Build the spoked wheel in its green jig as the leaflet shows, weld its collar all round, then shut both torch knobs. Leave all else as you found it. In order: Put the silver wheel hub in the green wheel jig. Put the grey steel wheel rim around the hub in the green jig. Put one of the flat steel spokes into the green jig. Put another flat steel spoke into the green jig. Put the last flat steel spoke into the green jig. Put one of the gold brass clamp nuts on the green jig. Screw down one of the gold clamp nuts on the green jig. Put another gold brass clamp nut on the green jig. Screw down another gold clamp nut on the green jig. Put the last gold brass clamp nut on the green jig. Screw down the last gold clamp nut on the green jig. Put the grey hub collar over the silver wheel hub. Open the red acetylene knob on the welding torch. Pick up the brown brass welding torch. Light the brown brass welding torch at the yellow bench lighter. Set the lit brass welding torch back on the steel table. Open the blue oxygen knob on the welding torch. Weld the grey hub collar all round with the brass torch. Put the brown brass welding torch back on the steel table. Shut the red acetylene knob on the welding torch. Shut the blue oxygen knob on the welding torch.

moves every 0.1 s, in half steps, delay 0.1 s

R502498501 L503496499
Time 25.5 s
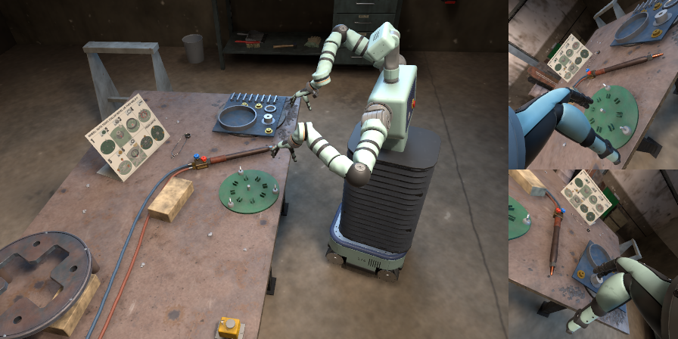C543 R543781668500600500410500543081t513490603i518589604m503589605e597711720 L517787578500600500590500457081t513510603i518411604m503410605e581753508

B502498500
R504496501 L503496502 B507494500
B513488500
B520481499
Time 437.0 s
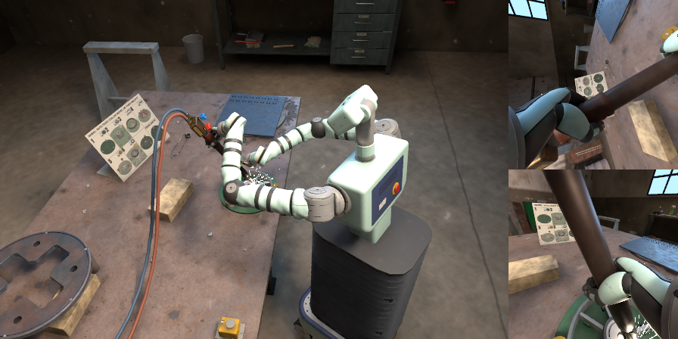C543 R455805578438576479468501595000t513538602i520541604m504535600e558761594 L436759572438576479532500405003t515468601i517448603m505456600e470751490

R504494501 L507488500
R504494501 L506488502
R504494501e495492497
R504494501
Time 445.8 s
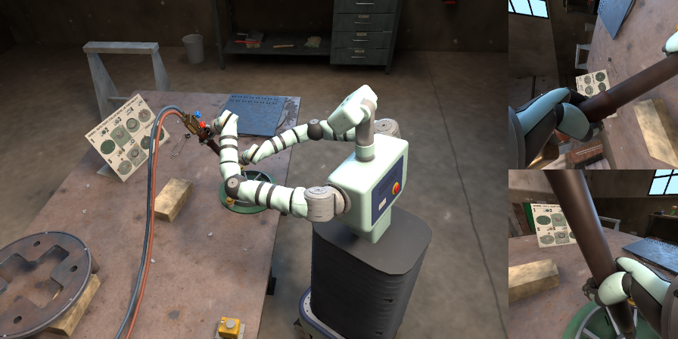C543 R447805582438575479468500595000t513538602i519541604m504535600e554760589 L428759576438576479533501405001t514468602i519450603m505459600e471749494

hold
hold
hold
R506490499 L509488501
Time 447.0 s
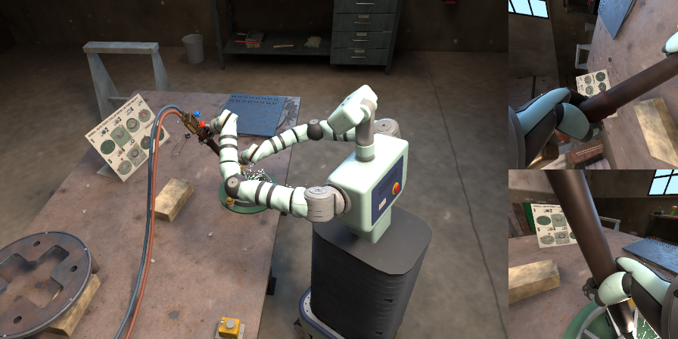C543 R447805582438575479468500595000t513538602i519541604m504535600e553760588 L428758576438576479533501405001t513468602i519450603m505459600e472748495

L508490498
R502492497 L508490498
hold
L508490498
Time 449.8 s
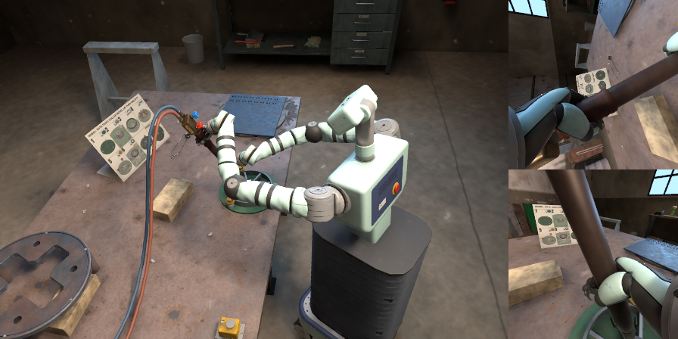C543 R444805581437575479468500595000t513538602i519541604m504535600e551760584 L425758574438576479533500405000t514467601i518450604m505460600e471748493

Lt503480491i500515494m500500499
hold
R505490496 L510490500
R505490496
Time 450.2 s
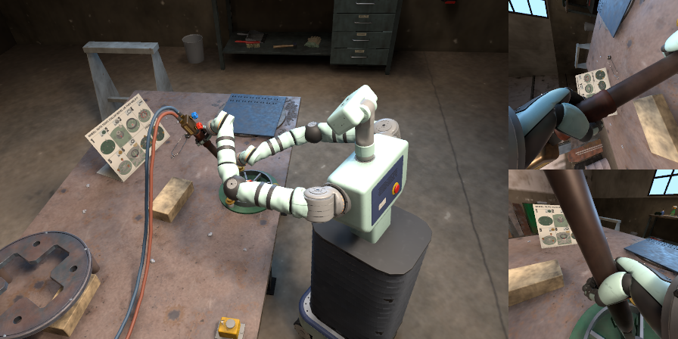C543 R443805580437575479468500595000t513538602i519541604m504535600e551760584 L425758574438576479533500405000t514467601i517451603m505460599e471748493

R504490493 L508492498
hold
R505490496
R505490496 L510492500t501481491
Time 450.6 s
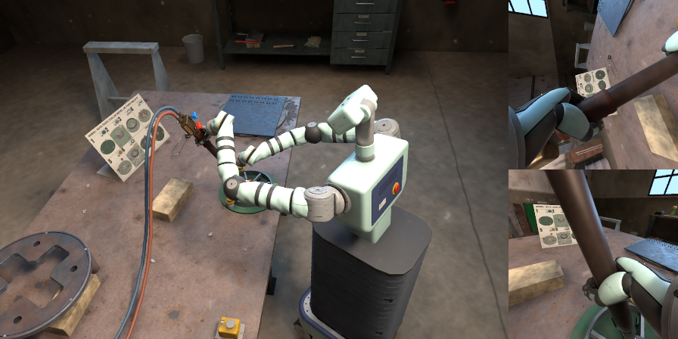C543 R443805580438575479468500595000t513538602i519541604m504535600e551760583 L424758574438576479533500405000t514467601i517451603m505460599e471748493

R505490496 L510492500
R505490496 L510492500
R504490493 L511492498
hold
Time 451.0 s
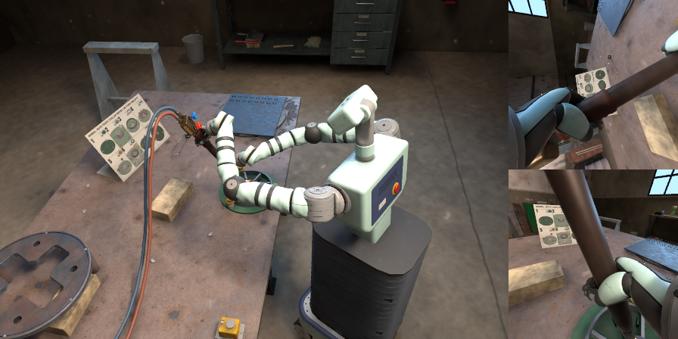C543 R443805580438575479468500595000t513538602i519541604m504535600e550760583 L424758573438576479533500405000t514466601i517451603m505460599e470748492

L508492498
R506490495 L508492498
hold
R504490493 L510492500
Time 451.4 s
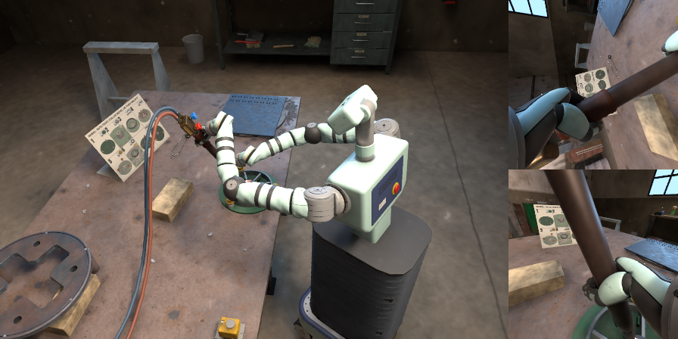C543 R443805579437575479469500595000t513538602i519541604m504535600e550760582 L424758573438576479533500405000t514466601i517451603m505460599e470748492

L509492497
hold
R506490495 Lt500481492m500500501
L508492498
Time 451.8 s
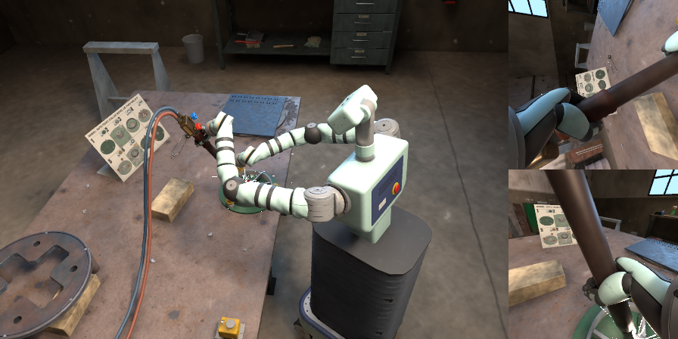C543 R443805579437575479469500595000t513538602i519541604m504535600e550760582 L424758572438576479532500405000t514466601i517451603m505460599e470748491

R503490495
R503490495 L509492497
R506490495 L509492497
hold
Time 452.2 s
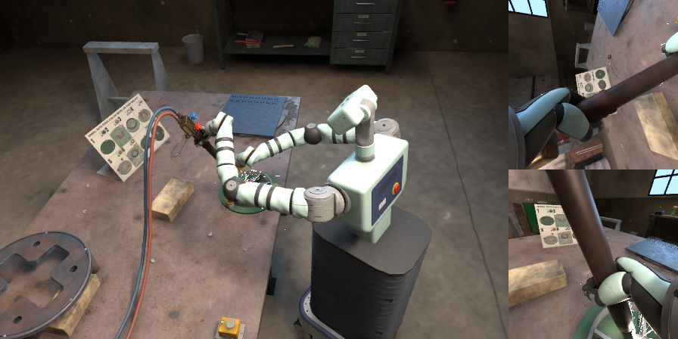C543 R442805578438575479468500595000t513538602i519541604m504535600e550760581 L424758572438576479533500405000t513467601i517451603m505460600e470749491

R507490497
R505490496 L509492497
R506490495
R506490495
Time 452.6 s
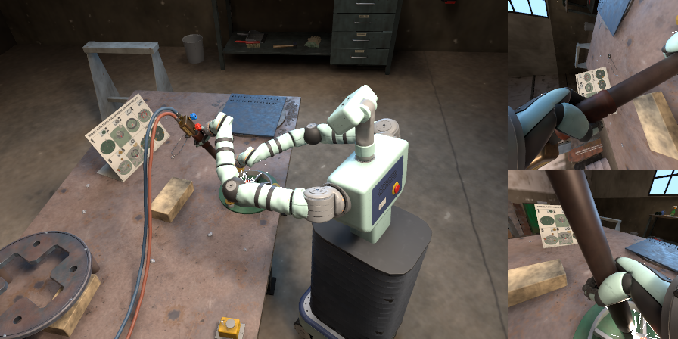C543 R442805578438575479469500595000t513538602i519541604m504535600e550760581 L423758572438576479533500405000t513467601i517451603m505460600e470749491

L509492497
R505490496
hold
R506490495 L510492500
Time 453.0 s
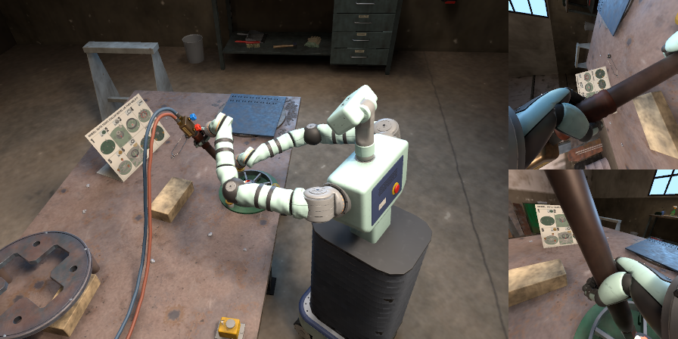C543 R442805577438575479469500595000t513538602i519541604m504535600e550760581 L423758571438576479533500405000t513467601i517451603m505460600e470749490

L509492497
R506490495 Lt499481491m500501499
hold
R506492495 L511492498
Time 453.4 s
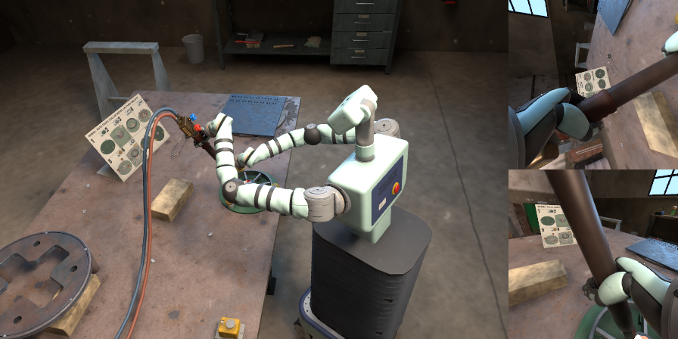C543 R442805577438575479468500595000t513538602i519540604m504535600e549760580 L423758571438576479533500405000t513467601i517451603m505460599e470749490

hold
R508490496
L508492498
hold
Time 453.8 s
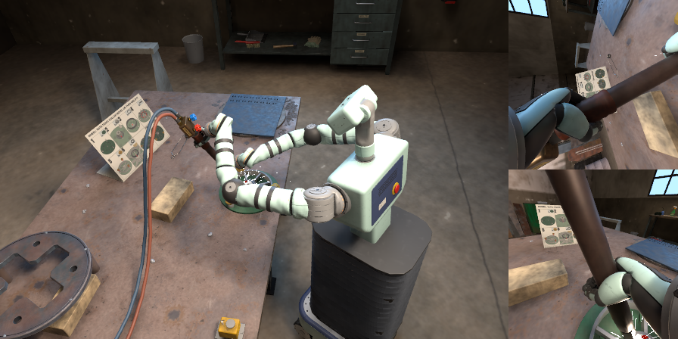C543 R442805576438575479468500595000t513538602i519541604m504535600e550760580 L423758570438576479533500405000t512466601i517451603m505460599e470749489

L510492500
hold
hold
hold
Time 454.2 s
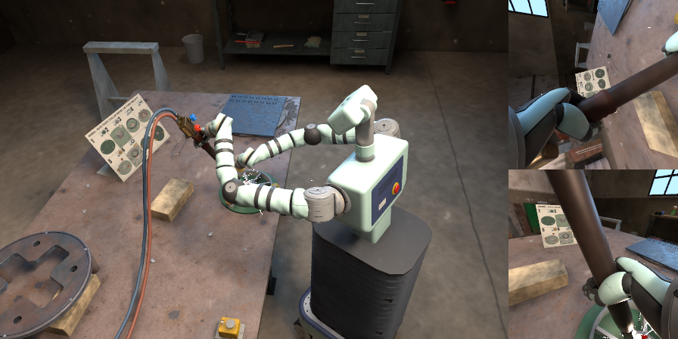C543 R442805576438575479468500595000t513538602i519540604m504535600e549760580 L423758570438576479533500405000t512466601i517451603m505460599e469749489

hold
hold
L510490500
R507488497
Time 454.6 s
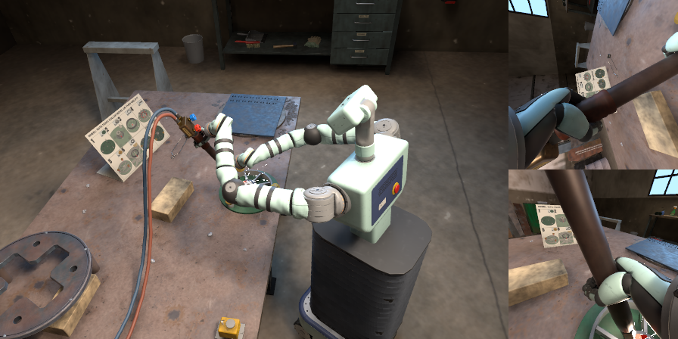C543 R442805576438575479468500595000t513538602i519541604m504535600e549760580 L423758570438576479533500405000t512466601i517451603m505460599e469749489

hold
R505490496 L511490498
R506490495
L509492497
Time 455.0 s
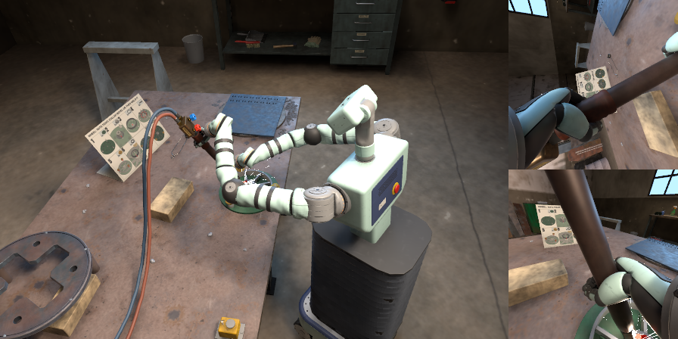C543 R442805576438575479469500595000t513538602i519541604m504535600e549760580 L423758570438576479533500405000t512466601i517451603m505460599e469749489

hold
R506492495 L509492497
hold
hold
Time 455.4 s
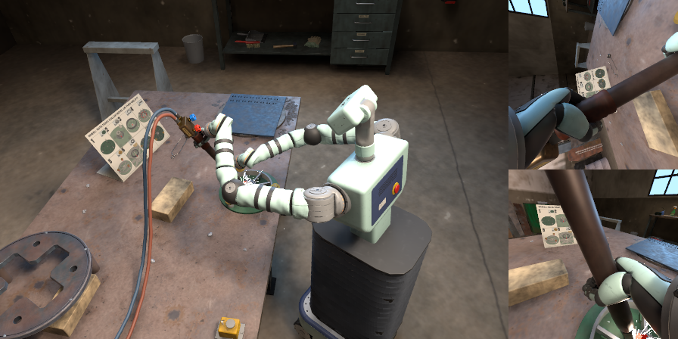C543 R442805576438575479468500595000t513538602i519540604m504535600e549760580 L423758570438576479533500405000t512466601i517451603m505460599e469749489

R508490496 L511492498
hold
L509490497t499482492
R506490495
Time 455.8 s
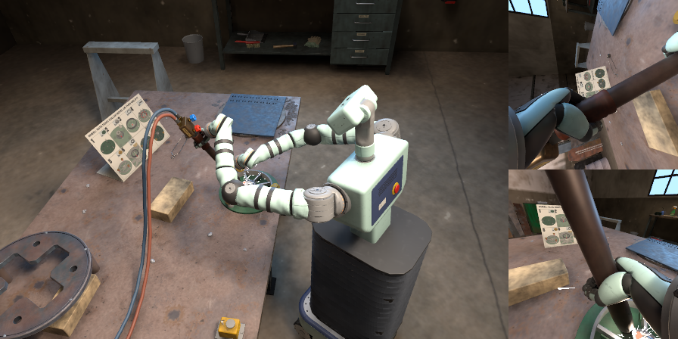C543 R442805575437575479469500595000t513538602i519541604m504535600e549760580 L423758569438576479533500405000t512466601i517451603m505460599e469749488

L509492497
R506490495 L511492498
L511492498
R508490496 L511492498
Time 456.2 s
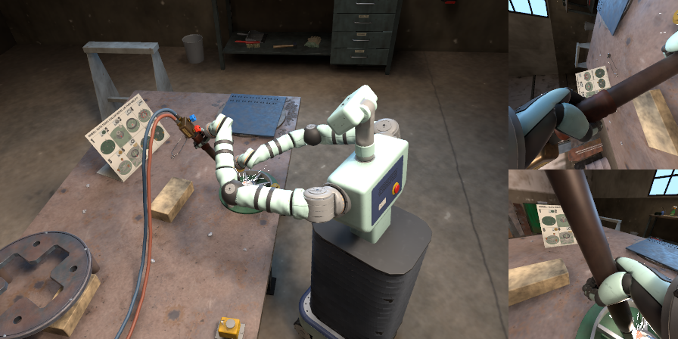C543 R442805575438575479469500595000t513538602i519540604m504535600e549760580 L423758569438576479533500405000t512466601i517451603m505460599e469749488

L511492498
R506492495 L511492498
R506492495 L509492497
R508490496 L509492497
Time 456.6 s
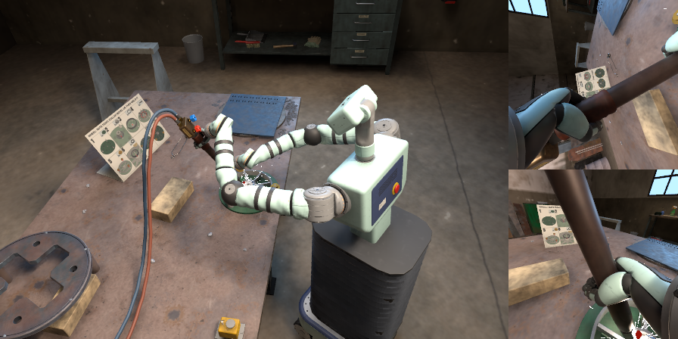C543 R442805574437575479469500595000t513538602i519540604m504535600e549760580 L424758568438576479533500405000t512466601i517451603m505460599e469749487

R508490496 L511492498
R508492496
R508492496 L511492498
R508490496 L511492498
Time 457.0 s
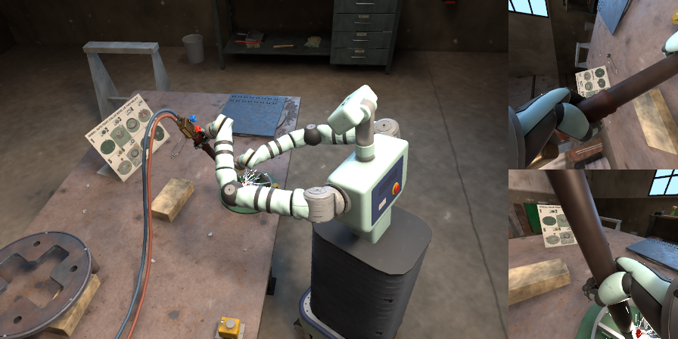C543 R443805574438575479468500595000t513538602i519540604m504535600e549760580 L424758568438576479533500405000t512466601i517451603m505460599e469749487

L511492498
R508492496e494490491 L511492498
R508492496e494490491
R508490496 L511492498
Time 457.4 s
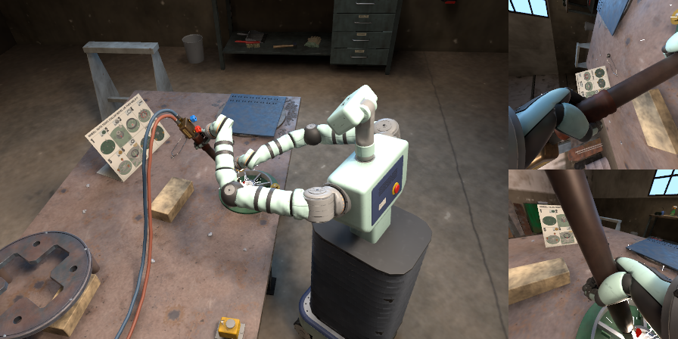C543 R443805573437575479469500595000t513538602i519541604m504535600e549759580 L424758567438576479533501405000t512466601i517451603m505460599e469749487

hold
L509492497
R508490496 L509492497
L511492498
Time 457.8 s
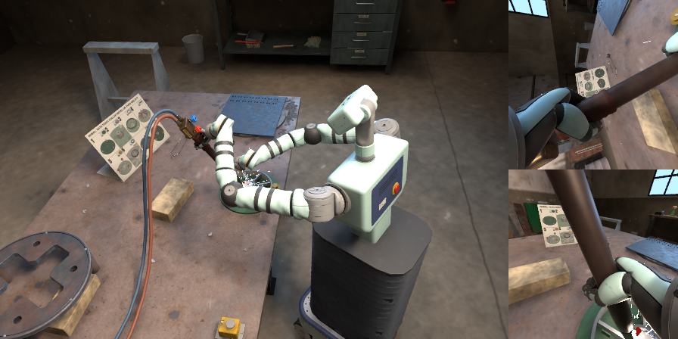C543 R443805573438575479469500595000t513538602i519540604m504535600e549759580 L424758567438576479533500405000t512466601i517451603m505460599e468750486

L511492498
R508490496 L511492498
L511492498
L511492498
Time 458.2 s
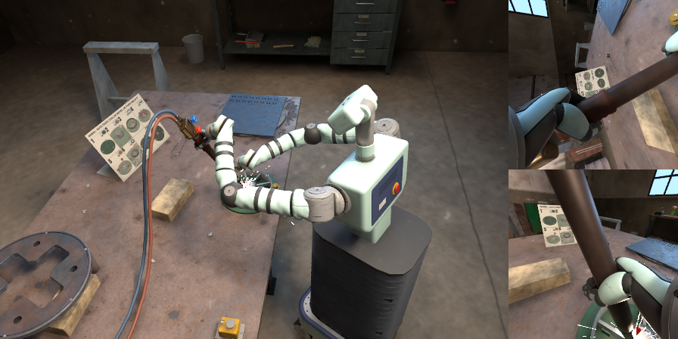C543 R444805573438575479468500595000t513538602i519540604m504535600e550759581 L425758567438576479533500405000t512466601i517451603m505460599e468750486

R505490496 L511492498
R506490495 L511492498
R508490496 L511492498
L511492498t498482492
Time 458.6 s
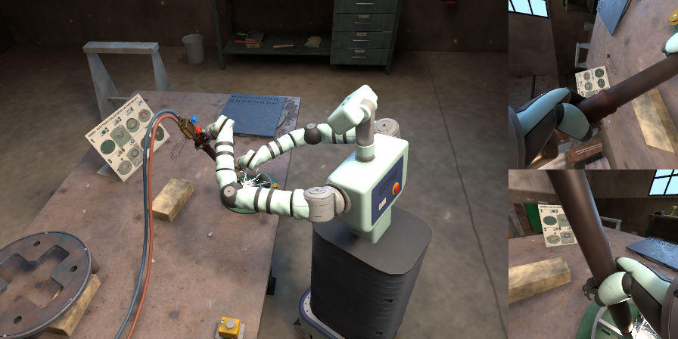C543 R444805572437575479469500595000t513538602i519540604m504535600e550759581 L425758566438576479533500405000t512466601i517451603m505460599e468750485

R507490497 L511492498
R507490497
R508490496 L511492498
hold
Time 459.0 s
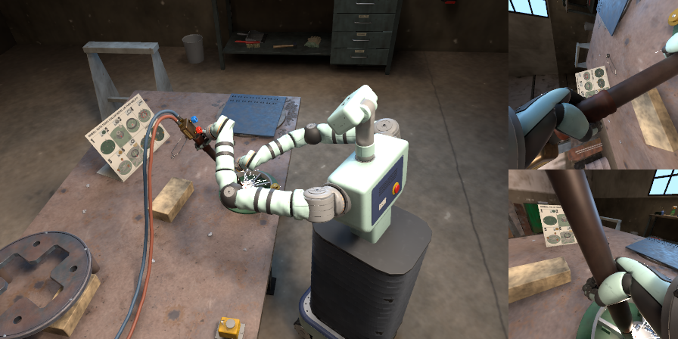C543 R444805572437575479469500595000t513538602i519540604m504535600e550759581 L425758566438576479533500405000t512466601i517451603m505460599e468750485

R508490498 L511492498
R508490498 L511492498
R507490497 L511492498
R507492497
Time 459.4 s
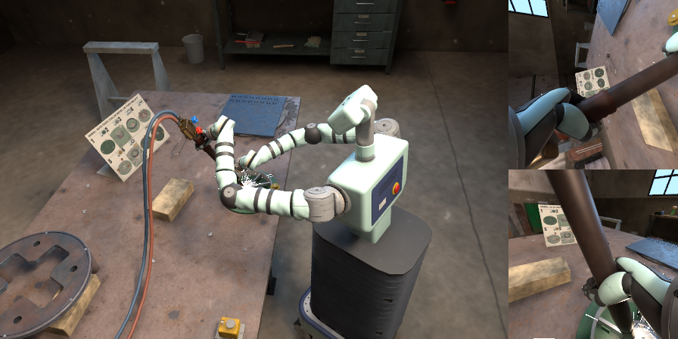C543 R444805572438575479469500595000t513538602i519540604m504535600e550759581 L425758565438576479533501405000t512466601i517451603m505460599e468750485

R507492497 L511492498
R507490497
R509490497 L511492498
L513492499
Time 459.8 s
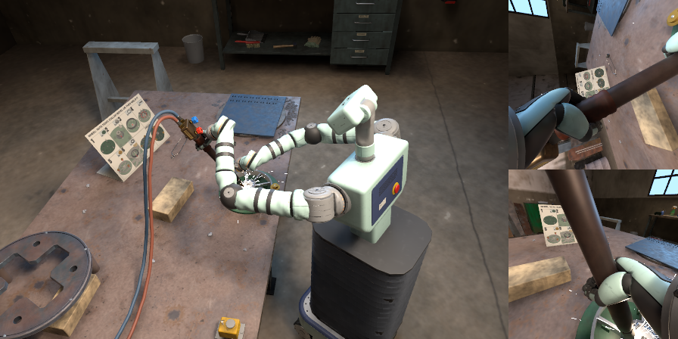C543 R445805571438575479468500595000t513538602i519540604m504535600e550759582 L426758565438576479533501405000t512466601i517451603m505460599e468750484

L513492499
R507492497
R508492496 L511492498
hold
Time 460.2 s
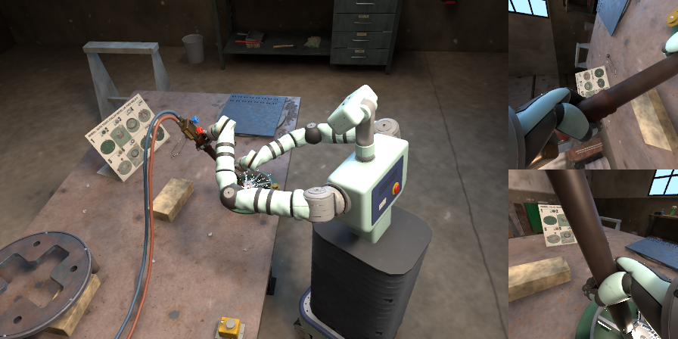C543 R445805571438575479469500595000t513538602i519540604m504535600e550759582 L426758565438576479533501405000t512466601i517451603m505460599e468750484

R507490497 L511492498
R508490498
R508492498 L513492499
R507492497
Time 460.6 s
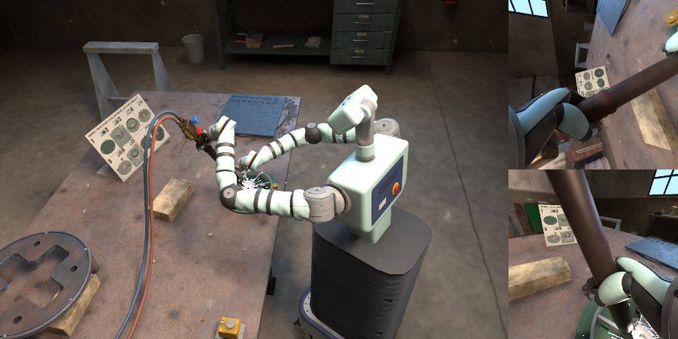C543 R445804571438575479469500595000t513538602i519540604m504535600e550759582 L426758565438576479533501405000t512466601i517451603m505460599e468750484

R508492496
L511492498
R507492497
R508492498 L511492498
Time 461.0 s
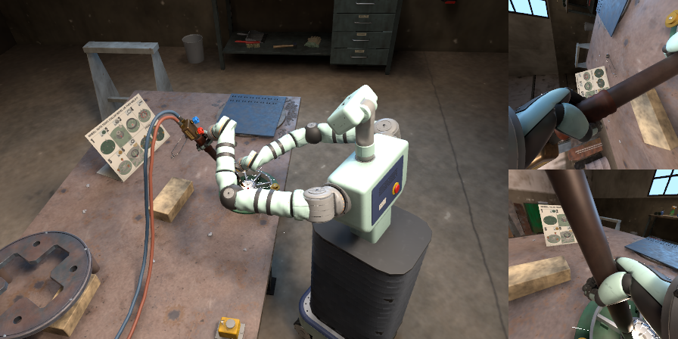C543 R446805571438575479469500595000t513538602i519540604m504535600e550760582 L427758564438576479533501405000t512466601i517451603m505460599e468750484

R509492497
L513492499
hold
R508492498
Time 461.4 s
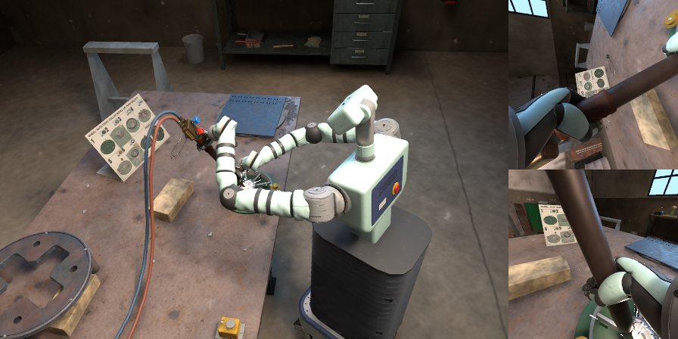C543 R446805570438575479468500595000t513538602i519540604m504535600e551760583 L428758564438576479533501405000t512466601i517451603m505460599e468751483

L511492498
R508492498
L511492498
R507492497
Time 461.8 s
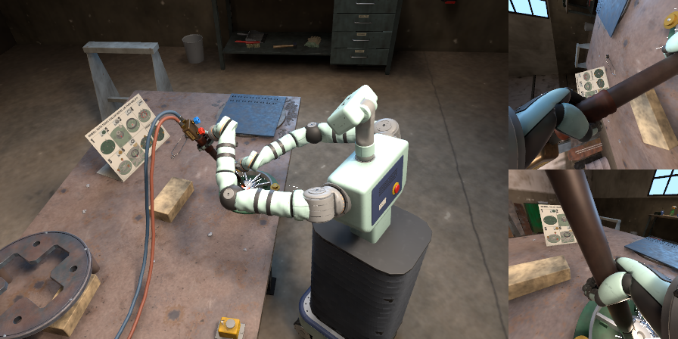C543 R447804570438575479469500595000t513538602i519540604m504535600e551760583 L428758564438576479533501405000t512466601i517451603m505460599e468751483

L510492500
hold
hold
L510492500
